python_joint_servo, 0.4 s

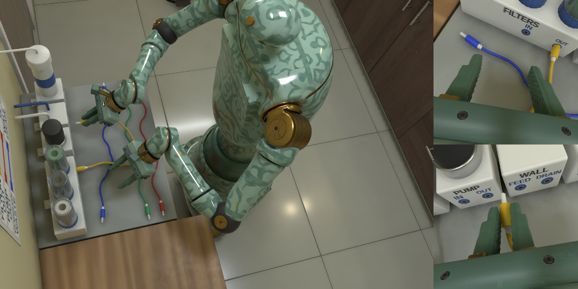R joints 44 18 -59 96 26 -90 -91, 578 -77 78, 75 -1 -67, -2 -100 -2, 14. L joints 44 32 -64 116 37 -111 -68, 515 153 107, 73 15 -66, 21 -98 1, 56. Torso joints 340. Base. Camera 565 698 1511, -25 -37 -89, -95 27 15
right.servo_j([0.770, 0.307, -1.034, 1.673, 0.450, -1.573, -1.582])
right.gripper.move(0.014)
left.servo_j([0.766, 0.551, -1.109, 2.031, 0.637, -1.944, -1.178])
left.gripper.move(0.056)
torso.move(0.340)
base.move(0.000, 0.000, 0.000)

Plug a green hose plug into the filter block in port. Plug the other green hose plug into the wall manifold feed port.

right.servo_j([0.824, 0.112, -1.101, 1.417, 0.359, -1.500, -1.549])
right.gripper.move(0.000)
left.servo_j([0.563, 0.698, -1.020, 2.262, 0.647, -2.164, -0.974])
base.move(0.000, 0.000, -0.001)
